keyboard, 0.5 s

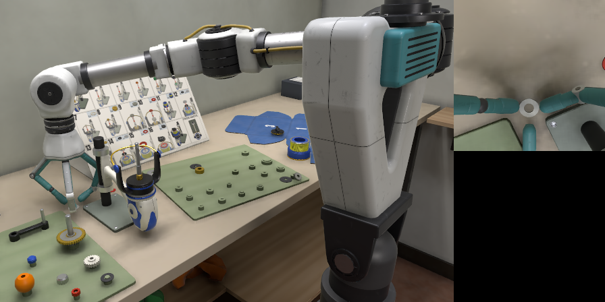R -349 497 799, 0 100 0, 99 0 -16, 26, tips 0 -19 167, 17 10 167, -17 10 167. Camera 486, 0 39 92, 100 -1 0

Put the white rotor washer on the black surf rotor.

> f8 w1 x1
